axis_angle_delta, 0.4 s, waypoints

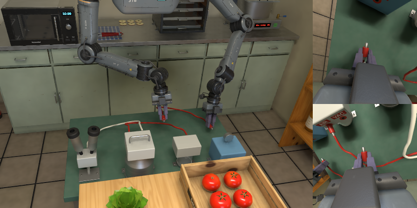R 320 48 155, 26 9 -96, -12 -98 -13, 16. L 314 309 67, 29 -9 -95, 13 -98 13, 16. Base. Camera 1336 -236 966, -80 19 -57, 20 98 5

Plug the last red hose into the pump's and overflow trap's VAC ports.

right position: 7.0 3.5 -3.3; rotation: 0.12 -0.08 0.99 6.8; gripper: 0.0
left position: 7.6 0.7 -1.3; rotation: -0.06 -0.08 -1.00 6.9; gripper: 0.0
base: 0.0 0.0 0.0
